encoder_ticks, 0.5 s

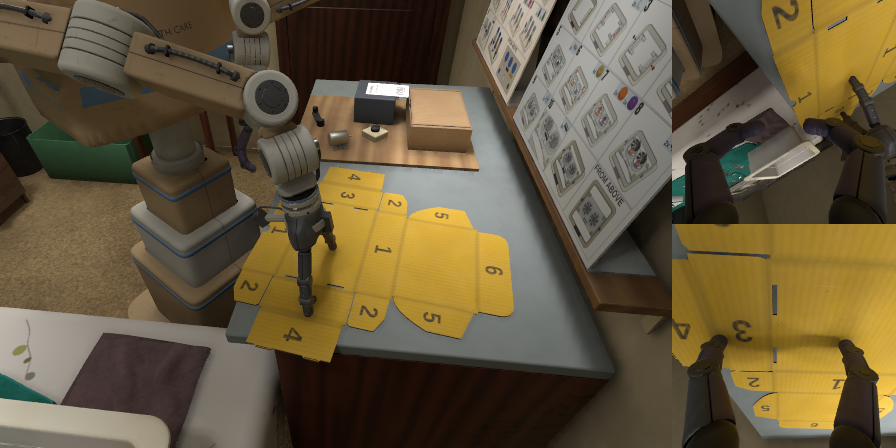R joints 97 -11 -133 40 -52 29 40, 547 -85 16, 16 7 -98, -41 91 0, 126, tips 0 -75 146, 0 74 147. L joints 102 3 -104 130 -68 -35 37, 319 3 79, 40 -39 -83, 92 13 38, 40, tips 0 28 130, 0 -28 131. Torso joints 449. Base. Camera 844 -422 535, -46 58 -67, 78 62 1
3149,1918,534,2508,1455,2381,2507,126,0,-75,146,0,74,147,3205,2082,860,3529,1279,1653,2469,40,0,28,130,0,-28,131,449,0,0,2048

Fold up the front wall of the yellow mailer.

3170,2001,626,2687,1416,2246,2580,122,0,-74,146,0,74,147,3206,2083,861,3529,1279,1654,2469,40,0,29,130,0,-28,130,449,0,0,2048
